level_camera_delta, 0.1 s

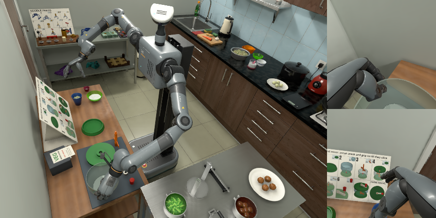R -514 838 1205, 10 87 -48, -98 -1 -21, 96, tips 17 -13 122, 29 106 123, 6 107 125, -18 107 121. L -204 1004 477, -44 90 4, 9 0 100, 0, tips 16 -37 122, 24 -49 124, 6 -50 124, -13 -46 120. Base. Camera 1892, 8 66 75, 99 -12 0

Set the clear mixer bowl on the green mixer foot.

R500500500 L500500500500500500500t509456472i498527483m500516490r500505497 B500500500
